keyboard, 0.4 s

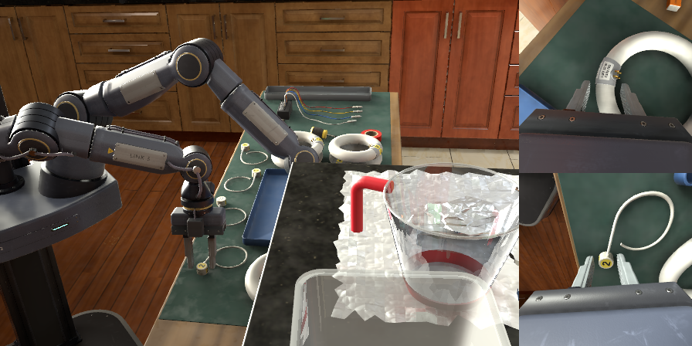R -175 801 1045, -2 98 -22, 100 0 -9, 37. L 102 801 1021, 21 82 -53, -93 1 -36, 50. Camera 824, -3 49 87, 100 6 0

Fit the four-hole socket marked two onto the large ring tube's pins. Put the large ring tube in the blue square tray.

R> f4 s1 L> d1 f3 s1
